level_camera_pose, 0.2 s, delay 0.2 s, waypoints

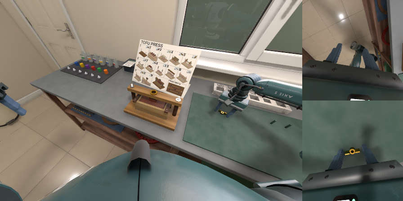R 403 457 348, 0 100 1, -74 -1 67, 52. L -452 259 183, 1 100 0, 87 0 50, 60. Base. Camera 477, 0 72 69, 100 0 0
R601614337500600501426499567052 L387565296501600500587500550060 B500500500

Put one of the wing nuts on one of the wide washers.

R601614337500600501426499567001 L387565296501600499587500549060
